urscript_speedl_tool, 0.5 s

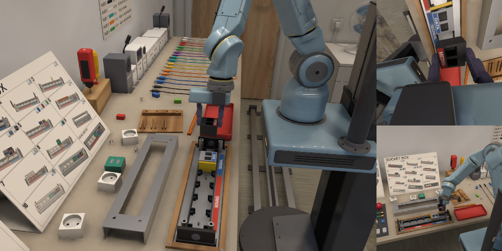R 82 431 771, -3 99 -17, -99 0 15, 44. Base. Camera 1405, 0 50 87, 100 -1 0

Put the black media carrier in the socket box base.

speedl(in_tool([-0.025, -0.006, 0.109, 0.01, 0.01, -0.02]), a=5)
rq_move(135)
set_base([0.000, 0.000, 0.000])
